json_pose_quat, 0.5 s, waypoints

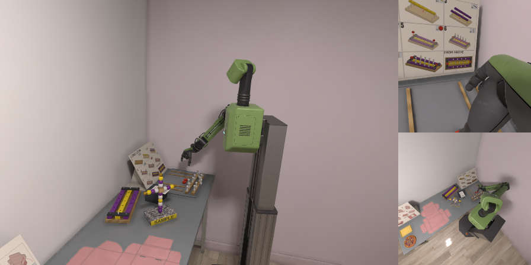R 344 -481 188, 23 14 -96, 59 -81 2, 57, tips 15 -3 124, 15 94 126, 6 44 74, -10 40 66. Base. Camera 305 1237 895, -3 -96 -26, -100 1 6
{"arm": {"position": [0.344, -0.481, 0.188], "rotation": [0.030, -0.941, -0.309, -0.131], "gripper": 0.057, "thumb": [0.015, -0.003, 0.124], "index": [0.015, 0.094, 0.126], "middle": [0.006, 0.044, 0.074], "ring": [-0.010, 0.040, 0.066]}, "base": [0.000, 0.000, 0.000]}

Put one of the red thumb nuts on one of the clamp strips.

{"arm": {"position": [0.340, -0.483, 0.182], "rotation": [-0.064, -0.976, -0.210, -0.021], "gripper": 0.027, "thumb": [0.015, 0.019, 0.125], "index": [0.015, 0.073, 0.126]}}
